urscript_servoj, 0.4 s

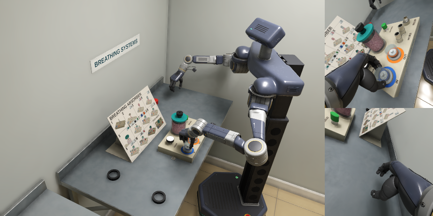R joints 86 72 -91 77 103 -62 -57, 459 -438 929, 0 0 -100, 77 64 0, 53, tips 15 13 124, 24 81 125, 6 81 125, -9 41 66, -22 40 59. L joints 71 73 -106 107 88 -48 -33, 406 170 915, 0 0 -100, -42 91 0, 41, tips 14 -18 124, 23 -73 125, 6 -73 126, -10 -43 56, -22 -41 51. Torso joints 626. Base. Camera 562 1318 1928, 0 -83 -56, -100 -2 3
servoj([1.5022, 1.2611, -1.5829, 1.3410, 1.8027, -1.0847, -0.9947]) # right
rq_move(114) # right
set_thumb([0.015, 0.013, 0.124]) # right
set_index([0.024, 0.081, 0.125]) # right
set_middle([0.006, 0.081, 0.125]) # right
set_ring([-0.009, 0.041, 0.066]) # right
set_little([-0.022, 0.040, 0.059]) # right
servoj([1.2353, 1.2662, -1.8423, 1.8759, 1.5298, -0.8434, -0.5708]) # left
rq_move(147) # left
set_thumb([0.014, -0.018, 0.124]) # left
set_index([0.023, -0.073, 0.125]) # left
set_middle([0.006, -0.073, 0.126]) # left
set_ring([-0.010, -0.043, 0.056]) # left
set_little([-0.022, -0.041, 0.051]) # left
set_torso([0.626])
set_base([0.000, 0.000, 0.0000])

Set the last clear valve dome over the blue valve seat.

rq_move(112) # right
set_middle([0.006, 0.080, 0.125]) # right
set_little([-0.021, 0.040, 0.059]) # right
servoj([1.2350, 1.2608, -1.8460, 1.8692, 1.5274, -0.8407, -0.5765]) # left
rq_move(138) # left
set_thumb([0.014, -0.015, 0.124]) # left
set_index([0.023, -0.076, 0.125]) # left
set_middle([0.006, -0.076, 0.126]) # left
set_little([-0.021, -0.041, 0.052]) # left
set_base([0.000, 0.000, -0.0002])
